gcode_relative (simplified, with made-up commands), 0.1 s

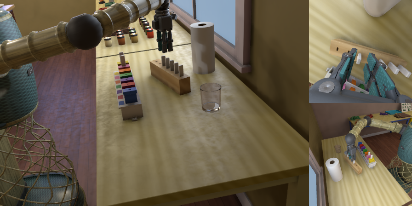R 828 58 163, 0 0 -100, 42 -91 0, 29. Camera 801 -1383 604, -3 89 -45, 99 -2 -11

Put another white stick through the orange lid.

G91 G1 X-0.2 Y0.1 Z-5.9
